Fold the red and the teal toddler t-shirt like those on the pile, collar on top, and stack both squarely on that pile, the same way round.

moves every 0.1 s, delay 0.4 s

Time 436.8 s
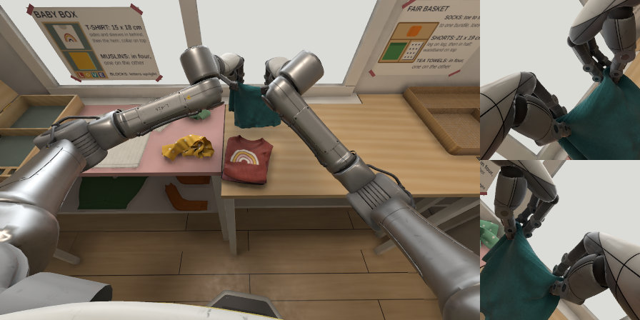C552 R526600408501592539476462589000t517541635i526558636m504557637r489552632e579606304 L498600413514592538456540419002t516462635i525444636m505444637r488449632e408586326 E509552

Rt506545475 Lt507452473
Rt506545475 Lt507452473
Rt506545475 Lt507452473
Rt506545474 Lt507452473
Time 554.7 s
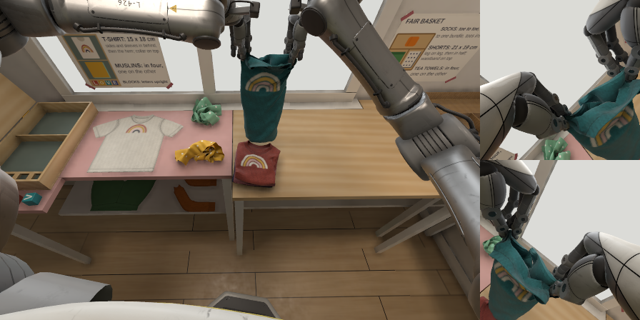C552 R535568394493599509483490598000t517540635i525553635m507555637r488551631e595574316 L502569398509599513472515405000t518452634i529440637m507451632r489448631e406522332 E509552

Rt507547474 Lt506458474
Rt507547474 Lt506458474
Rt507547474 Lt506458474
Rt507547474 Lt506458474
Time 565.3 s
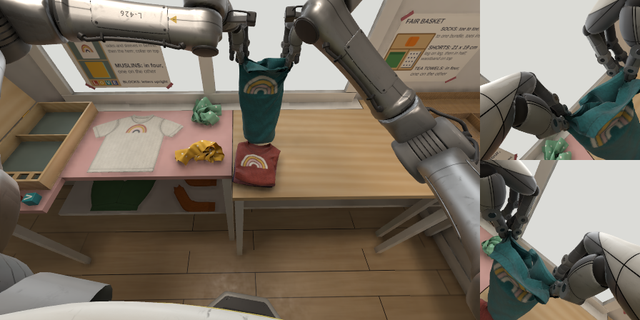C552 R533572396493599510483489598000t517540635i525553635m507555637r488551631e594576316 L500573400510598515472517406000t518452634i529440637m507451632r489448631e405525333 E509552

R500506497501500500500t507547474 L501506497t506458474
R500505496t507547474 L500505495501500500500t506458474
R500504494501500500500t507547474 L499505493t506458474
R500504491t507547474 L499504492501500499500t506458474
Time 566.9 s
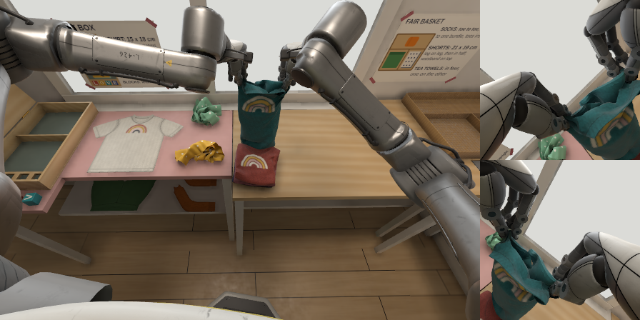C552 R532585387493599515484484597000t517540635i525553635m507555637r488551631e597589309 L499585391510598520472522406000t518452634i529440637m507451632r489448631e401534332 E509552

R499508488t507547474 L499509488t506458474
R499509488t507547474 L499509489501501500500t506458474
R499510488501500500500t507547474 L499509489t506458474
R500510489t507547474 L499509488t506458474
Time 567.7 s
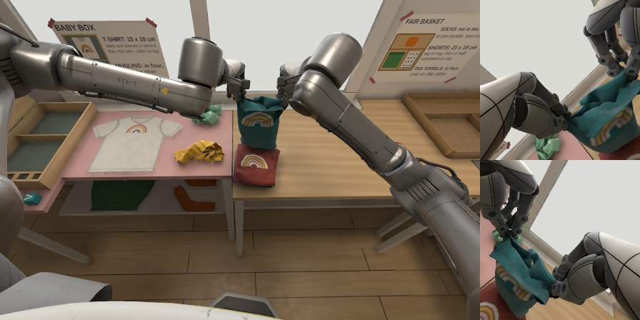C552 R531593379494598517484482597000t517540635i525553635m507555637r488551631e599597303 L499593383510597521472523407000t518452634i529440637m507451632r489448631e398540331 E509552

Rt507547474 Lt506458474
Rt507547474 Lt506458474
Rt507547474 Lt506458474
Rt507547474 Lt506458474
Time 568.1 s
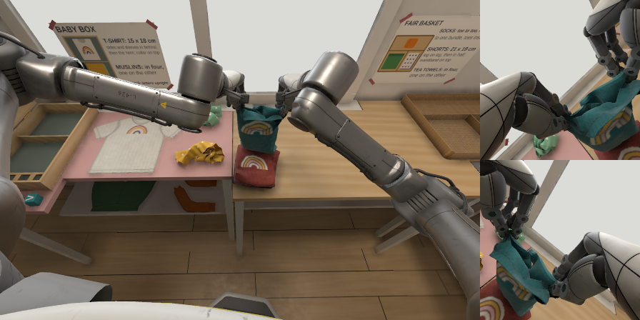C552 R531597375494598517484482597000t517540635i525553635m507555637r488551631e601600300 L498598379511597522472524407000t518452634i529440637m507451632r489448631e398543331 E509552

Rt507547474 Lt506458474
Rt507547474 Lt506458474
Rt507547474 Lt506458474
Rt507547474 Lt506458474
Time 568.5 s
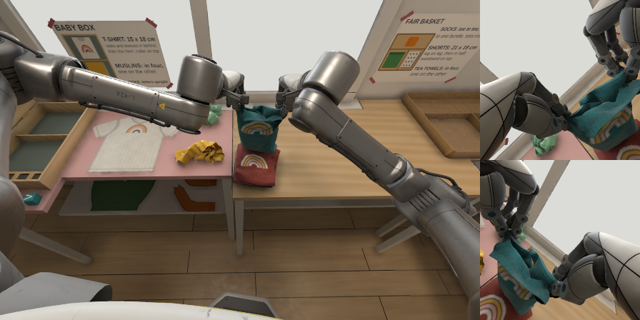C552 R531597374494598517483482597000t517540635i525553635m507555637r488551631e601600300 L498597378511597522472524407000t518452634i529440637m507451632r489448631e397543331 E509552

R500499499501500500500t507547474 Lt506458474
Rt507547474 Lt506458474
Rt507547474 Lt506458474
Rt507547474 Lt506458474
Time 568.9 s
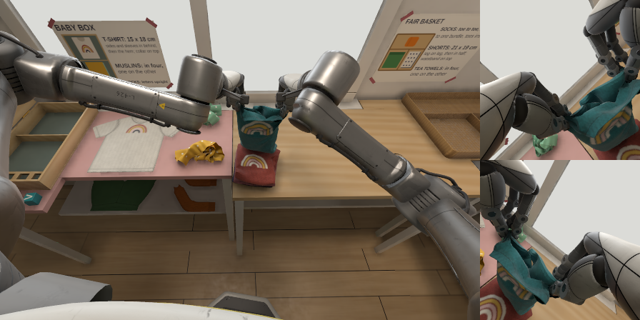C552 R531597374494598517483482597000t517540635i525553635m507555637r488551631e601600300 L498597378511597522472524407000t518452634i529440637m507451632r489448631e397543331 E509552

Rt507547474 Lt506458474
Rt507547474 Lt506458474
Rt507547474 Lt506458474
Rt507547474 Lt506458474
Rt507547474 Lt506458474
Rt507547474 Lt506458474
Rt507547474 Lt506458474
Rt507547474 Lt506458474
Rt507547474 Lt506458474
Rt507547474 Lt506458474
Rt507547474 Lt506458474
Rt507547474 Lt506458474
R500501497t507547474 L500501498t506458474
R500503496t507547474 L500503496t506458474
R500505494499500500500t507547474 L500505494t506458474
R500506492t507547474 L500506492499500500500t506458474
R500508491t507547474 L499508491t506458474
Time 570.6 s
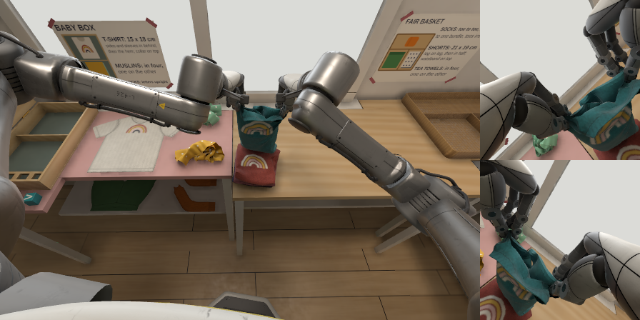C552 R531597374494598518483482597000t517540635i525553635m507555637r488551631e601600300 L498597378511597522472524407000t518452634i529440637m507451632r489448631e397543331 E509552

R500509490499500500500t507547474 L499509490499500500500t506458474
R499510490t507547474 L500510490t506458474
R499509490499499500500t507547474 L500510490499500501500t506458474
R499510490t507547474 L500510490t506458474
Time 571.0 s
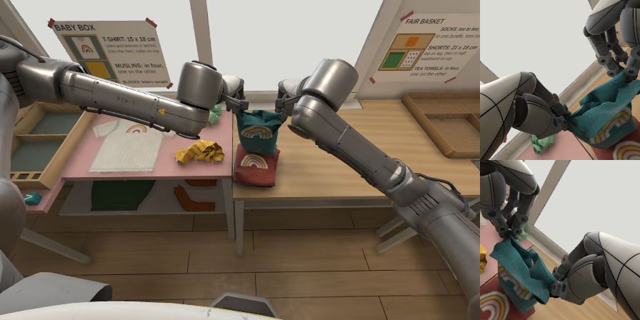C552 R531600372494598517483482597000t517540635i525553635m507555637r488551631e601602299 L498600376511597521472523407000t518452634i529440637m507451632r489448631e397545331 E509552

R500510490499500500500t507547474 L499509490499500500500t506458474
R500509490t507547474 L499509490t506458474
R499509490498500501500t507547474 L499509490498500500500t506458474
R499509491t507547474 L500510491t506458474e502502501
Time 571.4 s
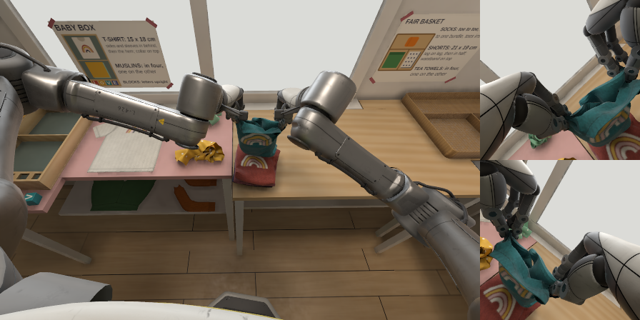C552 R530604368494599515483484597000t517540635i525553635m507555637r488551631e602605296 L498605372510598520472522407000t518452634i529440637m507451632r489448631e397548331 E509552

R499510491498500500500t507547474 L500510491498500501500t506458474e502503501
R500510491497500500500t507547474 L499509490497500501500t506458474e501506500
R500509491497500500500t507547474 L499509490497500500500t506458474e501504500
R499509491497500500500t507547474 L499510491498500500500t506458474e501505500
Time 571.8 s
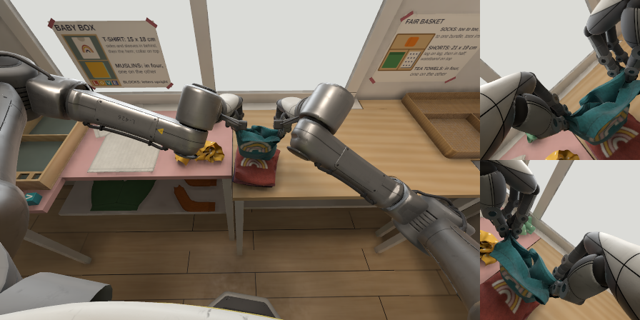C552 R530609364493599513483486598000t517540635i525553635m507555637r488551631e602608293 L497609368510598518472520406000t518452634i529440637m507451632r489448631e396551330 E509552

R499510490t507547474 L499509491498500500500t506458474
R500509491498500501500t507547474 L499509491497500501500t506458474
R500508492498500501500t507547474 L500508492t506458474
R500506493498500500500t507547474 L501506493498500500500t506458474
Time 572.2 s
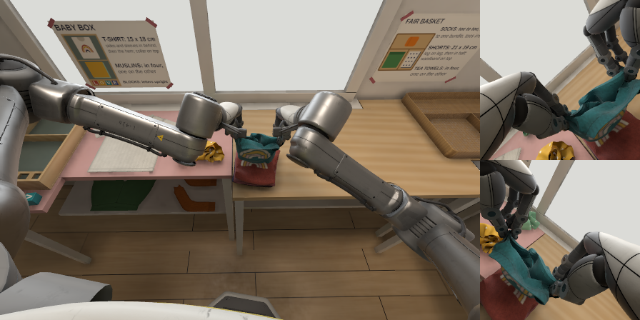C552 R530613361493599510483489598000t517540635i525553635m507555637r488551631e602610290 L497614365510599514472516405000t518452634i529440637m507451632r489448631e397552330 E509552

R500504494t507547474 L500504495t506458474
R500502497499500500500t507547474 L500502497t506458474
Rt507547474 Lt506458474
R500499499t507547474 L500499498t506458474
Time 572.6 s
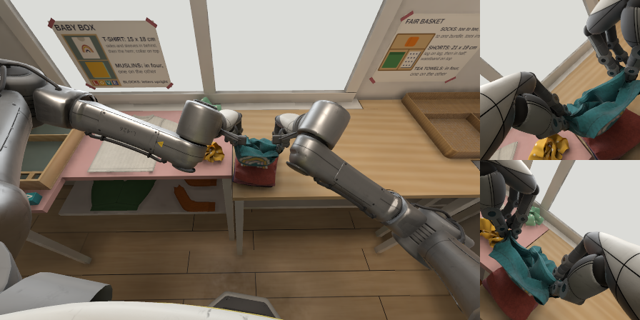C552 R529618357492599507483492598000t517540635i525553635m507555637r488551631e602613287 L496618361509599511472513405000t518452634i529440637m507451632r489448631e397555330 E509552

Rt507547474 Lt506458474
Rt507547474 Lt506458474
Rt507547474 Lt506458474
Rt507547474 Lt506458474
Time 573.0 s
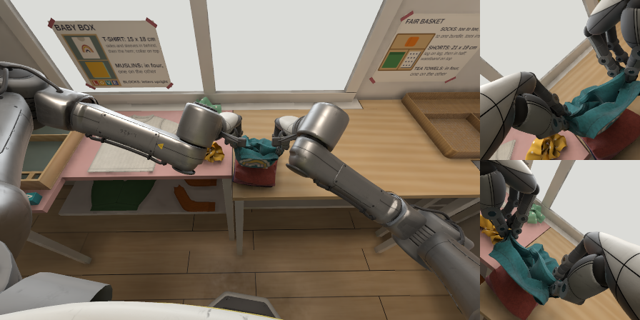C552 R529619356492600505484493598000t517540635i525553635m507555637r488551631e602614287 L496619360509599510472512405000t518452634i529440637m507451632r489448631e397556330 E509552

Rt507547474 L500499499t506458474
Rt507547474 Lt506458474
Rt507547474 Lt506458474
Rt507547474 Lt506458474
Rt507547474 Lt506458474
R500498500t507547474 L500498500t506458474
R501496503t507547474 L500496503t506458474
R501493506501500500500t507547474 L501493506501500500500t506458474
R501490510502500500500t507547474 L502490510502500500500t506458474
R502487514502500500500t507547474 L502487514502500500500t506458474
R502485516502500500500t507547474 L502485516502500500500t506458474
R502484516502500500500t507547474 L502484517502500500500t506458474
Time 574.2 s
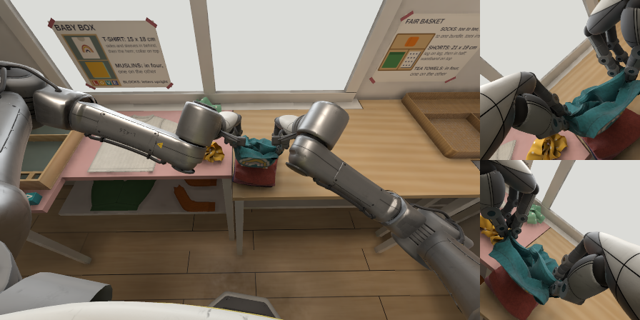C552 R529618357492600505483493598000t517540635i525553635m507555637r488551631e602613287 L496618361509599510472512405000t518452634i529440637m507451632r489448631e396555330 E509552

R502483516502500499500t507547474 L502484517502500500500t506458474e502488502
R502484516502500499500t507547474 L502483516502500499500t506458474e504487503
R503484516503500500500t507547474 L502483516503500499500t506458474
R502483516t507547474 L502483516t506458474
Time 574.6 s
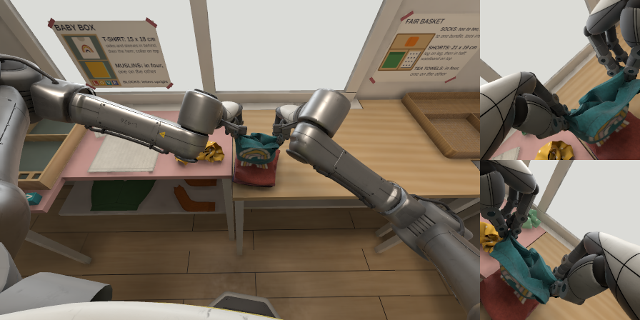C552 R530613363492599508483491598000t517540635i525553635m507555637r488551631e602610291 L497613367509599512472515405000t518452634i529440637m507451632r489448631e397552331 E509552

R502483516502500500500t507547474 L502483516502500500500t506458474
R502483516t507547474 L502483516t506458474
R503483517t507547474 L502483517t506458474
R502482517501500500500t507547474 L503482517501500500500t506458474
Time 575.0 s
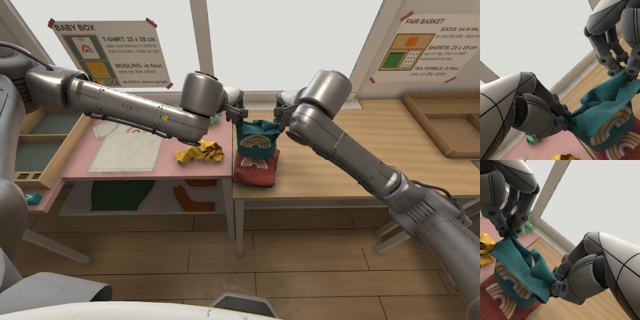C552 R531607371493599511483488598000t517540635i525553635m507555637r488551631e601605296 L498607375510598515472518406000t518452634i529440637m507451632r489448631e398547331 E509552

R502482516t507547474 L502482516t506458474
R502482516t507547474 L502482516t506458474e505487502
R503482516502500500500t507547474e498483512 L502482516t506458474
R503482515t507547474 L502482515501500500500t506458474
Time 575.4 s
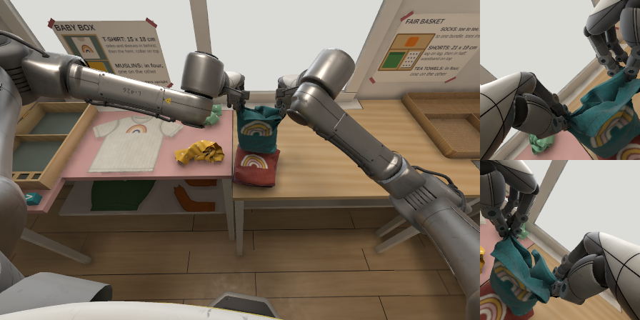C552 R531600379493599512483487598000t517540635i525553635m507555637r488551631e599599302 L498600383510598517472519406000t518452634i529440637m507451632r489448631e399543332 E509552

R503482514t507547474 L503482514t506458474
R502484514t507547474 L502485514501500500500t506458474
R502485514t507547474 L502484514t506458474
R502485514t507547474 L502485514t506458474
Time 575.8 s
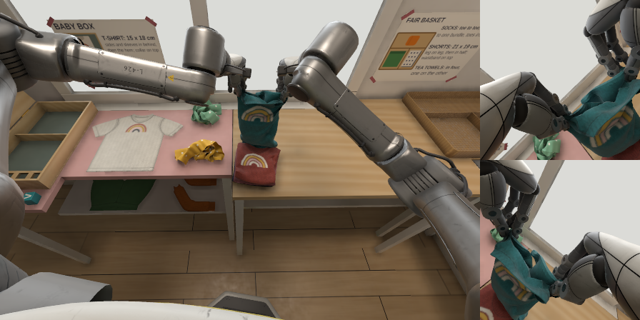C552 R532592387494599513483486598000t517540635i525553635m507555637r488551631e598592307 L499592391510598517472519406000t518452634i529440637m507451632r489448631e401536332 E509552

R502486514t507547474 L503486514t506458474
R503486514500500500500t507547474 L503486514500500500500t506458474
R503486513t507547474 L503486513t506458474
R503487512t507547474 L502486512t506458474
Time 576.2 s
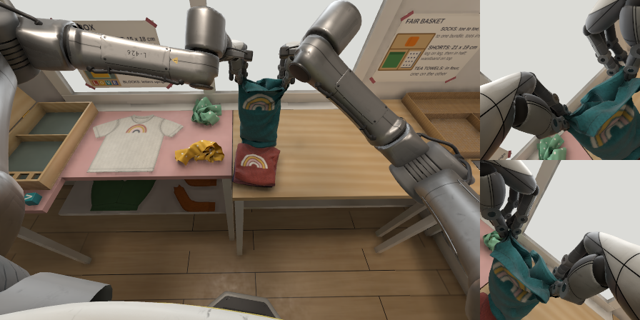C552 R533585394493599513483486598000t517540635i525553635m507555637r488551631e596586311 L500586398510598518472520406000t518452634i529440637m507451632r489448631e403533333 E509552

R502487510500500500500t507547474 L501487509500500500500t506458474
R501487507t507547474 L501487507t506458474
R500486502500500500500t507547474 L501487503t506458474
R500487499t507547474 L501486499499500500500t506458474
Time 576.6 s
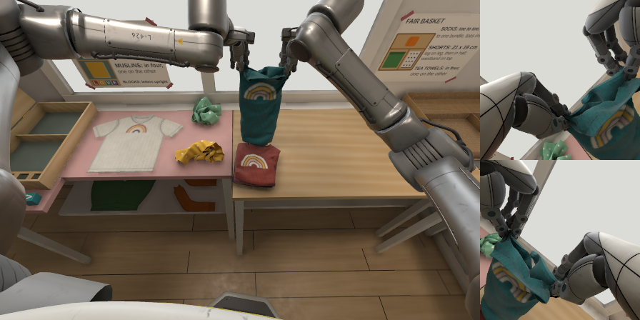C552 R534580401494599513483486598000t517540635i525553635m507555637r488551631e594580314 L501580405510598518471520406000t518452634i529440637m507451632r489448631e406531334 E509552

R500486496500500501500t507547474 L500485496t506458474
R501486494t507547474 L500486494t506458474e503489499
R500488493499500500500t507547474 L500488493t506458474e502491499
R499491492t507547474 L500491492499500500500t506458474
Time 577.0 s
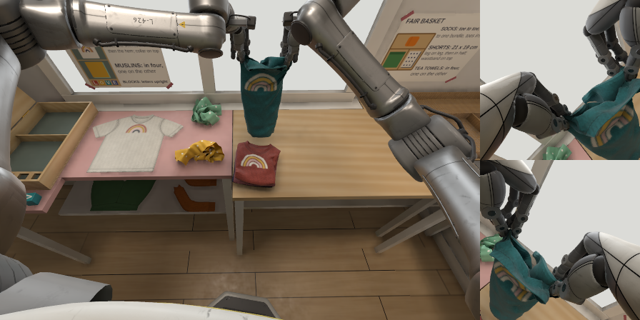C552 R534575404494599512483487598000t517540635i525553635m507555637r488551631e592575317 L501575408510598517471519406000t518452634i529440637m507451632r489448631e408528334 E509552

R499495491t507547474 L499495491t506458474
R499498490t507547474 L499498490t506458474
R499500488t507547474 L499500488t506458474
R500500487499500500500t507547474 L499500487t506458474
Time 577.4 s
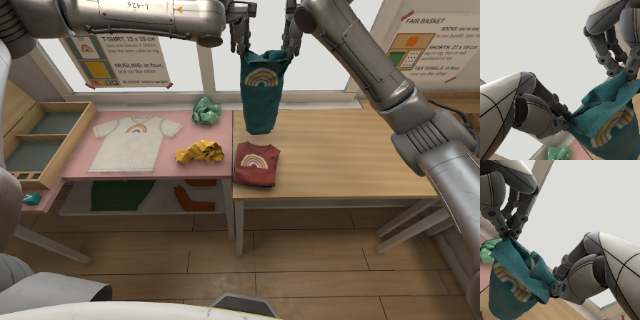C552 R534569403493599512483487598000t517540635i525553635m507555637r488551631e592572318 L501569407510598516471518406000t518452634i529440637m507451632r489448631e408524334 E509552

R499501485t507547474 L498501485t506458474
R498502484t507547474 L498502484t506458474
R498503484t507547474 L498503484t506458474
R499503485t507547474 L499503485t506458474
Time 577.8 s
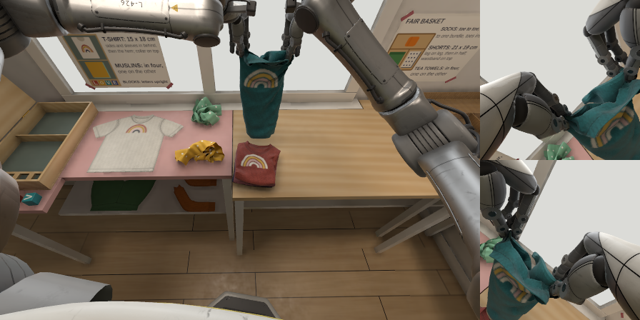C552 R533568399493599511483488598000t517540635i525553635m507555637r488551631e593573317 L501569403510598515472518406000t518452634i529440637m507451632r489448631e406523332 E509552

R499503488t507547474 L499503488t506458474
R499501492t507547474 L499502492t506458474
R500500496t507547474 L500501495t506458474
Rt507547474 Lt506458474
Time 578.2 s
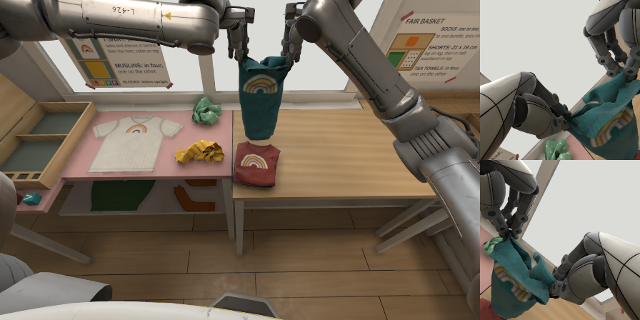C552 R533570393493599511483488598000t517540635i525553635m507555637r488551631e594576316 L500570397510598516472518406000t518452634i529440637m507451632r489448631e403523331 E509552

Rt507547474 Lt506458474
R500499498t507547474 Lt506458474
Rt507547474 Lt506458474
Rt507547474 Lt506458474
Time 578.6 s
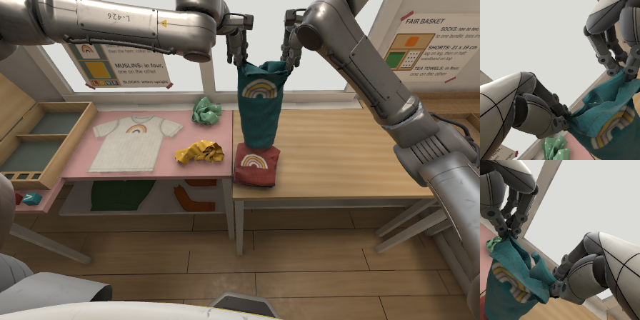C552 R532571390493599511483488598000t517540635i525553635m507555637r488551631e595577315 L499571394510598515472518406000t518452634i529440637m507451632r489448631e402524331 E509552

R500499498t507547474 Lt506458474
Rt507547474 Lt506458474
Rt507547474 Lt506458474
Rt507547474 Lt506458474
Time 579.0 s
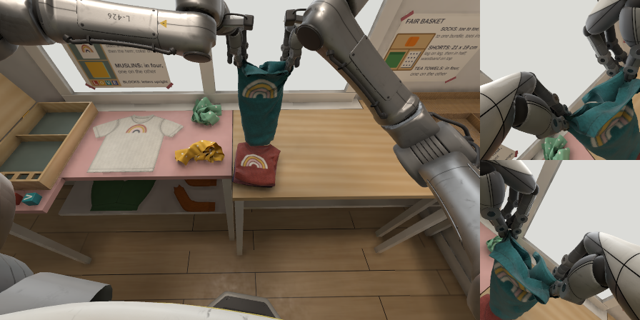C552 R532571390493599510483489598000t517540635i525553635m507555637r488551631e595577315 L499571393510598515472517406000t518452634i529440637m507451632r489448631e402524331 E509552

Rt507547474 Lt506458474
Rt507547474 Lt506458474
Rt507547474 Lt506458474
Rt507547474 Lt506458474
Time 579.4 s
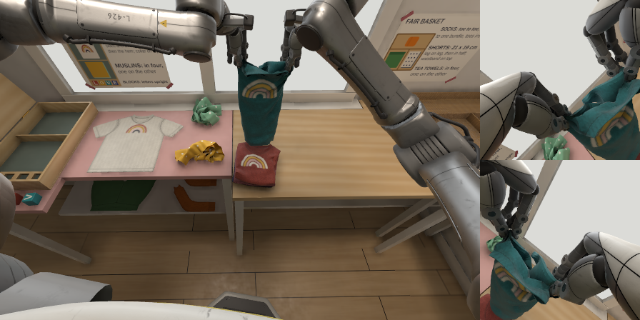C552 R532571390493599510483489598000t517540635i525553635m507555637r488551631e595577315 L499571394510598515472517406000t518452634i529440637m507451632r489448631e402524331 E509552

Rt507547474 Lt506458474
Rt507547474 Lt506458474
Rt507547474 Lt506458474
Rt507547474 Lt506458474
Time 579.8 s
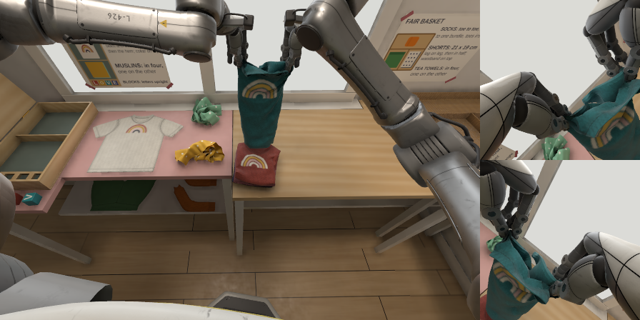C552 R532571390493599510483489598000t517540635i525553635m507555637r488551631e595577315 L499571394510598515472517406000t518452634i529440637m507451632r489448631e402524331 E509552

Rt507547474 Lt506458474
Rt507547474 Lt506458474
Rt507547474 Lt506458474
Rt507547474 Lt506458474
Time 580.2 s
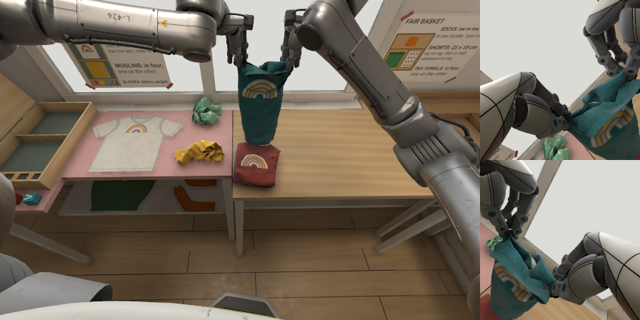C552 R532571390493599510483489598000t517540635i525553635m507555637r488551631e595577315 L499571394510598515472517406000t518452634i529440637m507451632r489448631e402524331 E509552

Rt507547474 Lt506458474
Rt507547474 Lt506458474
Rt507547474 Lt506458474
Rt507547474 Lt506458474
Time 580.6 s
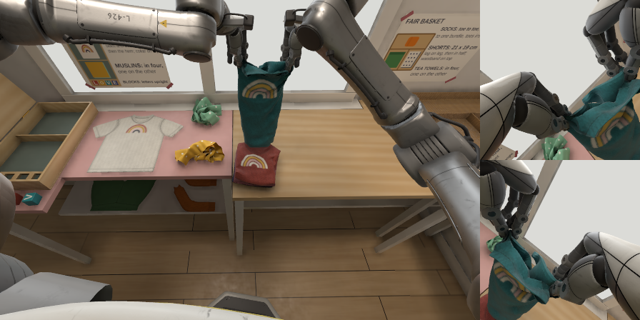C552 R532571390493599510483489598000t517540635i525553635m507555637r488551631e595577315 L499571394510598515472517406000t518452634i529440637m507451632r489448631e402524331 E509552

Rt507547474 Lt506458474
Rt507547474 Lt506458474
Rt507547474 Lt506458474
Rt507547474 Lt506458474
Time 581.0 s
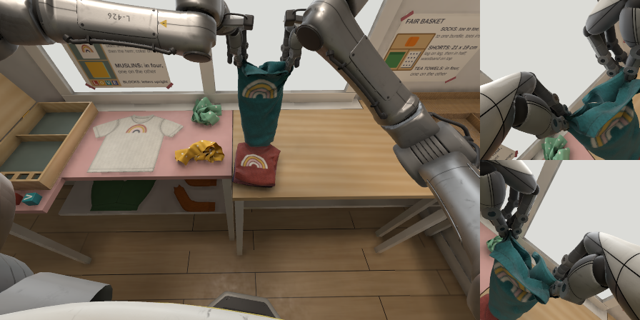C552 R532571390493599510483489598000t517540635i525553635m507555637r488551631e595577315 L499571394510598515472517406000t518452634i529440637m507451632r489448631e402524331 E509552

R500500498t507547474 L501500499t506458474
R500502498t507547474 L501502499t506458474
R501504498t507547474 L500504498t506458474
R501505498t507547474 L500505498t506458474
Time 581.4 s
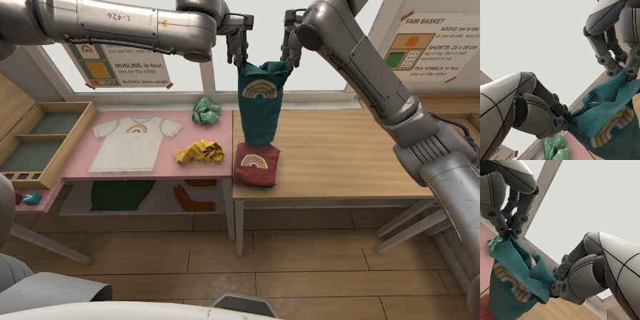C552 R532571390493599510483489598000t517540635i525553635m507555637r488551631e595577315 L499571394510598515472517406000t518452634i529440637m507451632r489448631e402524331 E509552

R500506498t507547474 L500506499t506458474
R500507498501500500500t507547474 L500507498t506458474
R500507499t507547474 L500507498501500500500t506458474e503504502
R500507498501500500500t507547474 L501507498t506458474
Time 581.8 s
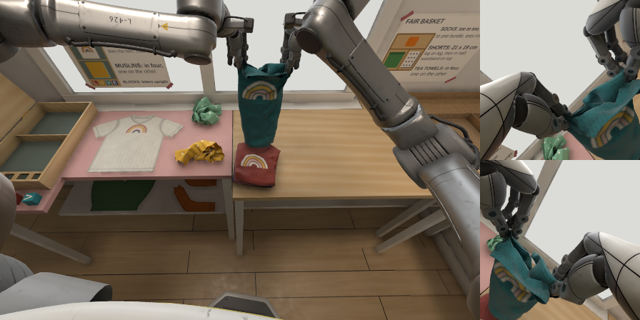C552 R532572389493599510483489598000t517540635i525553635m507555637r488551631e595578315 L499573394510598515472518406000t518452634i529440637m507451632r489448631e402525331 E509552

R501507497501500500500t507547474 L501506498501500500500t506458474
R501506497t507547474 L500506497t506458474
R500505496501500500500t507547474 L500506495501500500500t506458474
R499505494t507547474 L499505493t506458474
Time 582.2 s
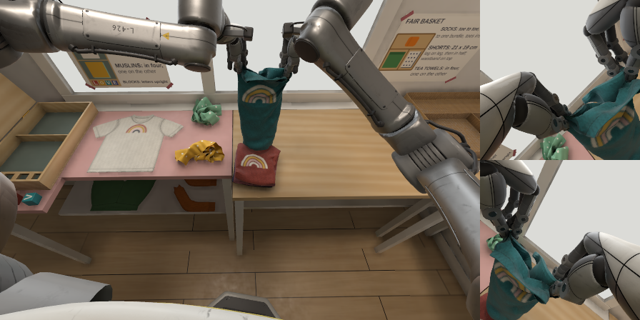C552 R532576389493599511483488598000t517540635i525553635m507555637r488551631e595581314 L499576394510598516472518406000t518452634i529440637m507451632r489448631e402526331 E509552

R499504492501500500500t507547474 L499504492501500500500t506458474
R500504490t507547474 L499504491t506458474
R500505490501500500500t507547474 L499505490501500500500t506458474
R499505490t507547474 L499505490t506458474
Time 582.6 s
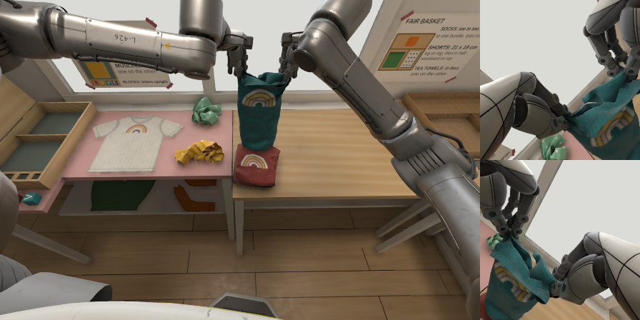C552 R532579388493599513483486598000t517540635i525553635m507555637r488551631e596583312 L499579392510598517472519406000t518452634i529440637m507451632r489448631e401528331 E509552

R499506490t507547474 L500506490t506458474
R499506490t507547474e505504496 L500507490t506458474
R500506490501500500500t507547474 L500507489501500500500t506458474
R500507489t507547474 L500507489t506458474
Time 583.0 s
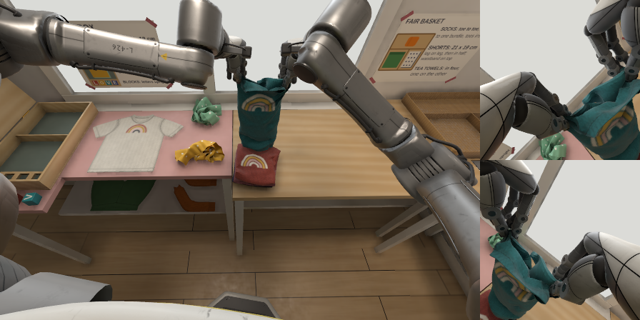C552 R532581385493599514483485597000t517540635i525553635m507555637r488551631e597586310 L499581389510598518472521406000t518452634i529440637m507451632r489448631e400530331 E509552

R500508488t507547474 L499507489t506458474
R499508488t507547474 L499507489t506458474e499504500
R499508489501500499500t507547474 L500508489501500500500t506458474e498503500
R499508489t507547474 L500508489t506458474e500506501
